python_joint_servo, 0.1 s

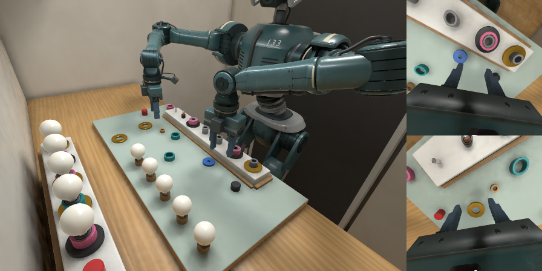R joints 97 49 -104 108 -88 80 -107, 438 -213 906, -1 0 -100, 27 96 0, 62. L joints 106 40 -113 116 -84 75 -93, 396 147 920, -1 1 -100, -26 97 1, 51. Torso joints 371. Base. Camera 775 523 1287, -54 -66 -52, -80 60 5
right.servo_j([1.685, 0.863, -1.816, 1.883, -1.540, 1.405, -1.862])
right.gripper.move(0.062)
left.servo_j([1.856, 0.701, -1.967, 2.024, -1.459, 1.301, -1.615])
left.gripper.move(0.051)
torso.move(0.371)
base.move(0.000, 0.000, 0.000)

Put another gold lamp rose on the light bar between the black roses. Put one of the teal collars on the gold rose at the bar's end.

right.servo_j([1.675, 0.825, -1.848, 1.748, -1.537, 1.371, -1.963])
right.gripper.move(0.070)
left.servo_j([1.811, 0.555, -1.935, 1.866, -1.439, 1.294, -1.624])
torso.move(0.370)
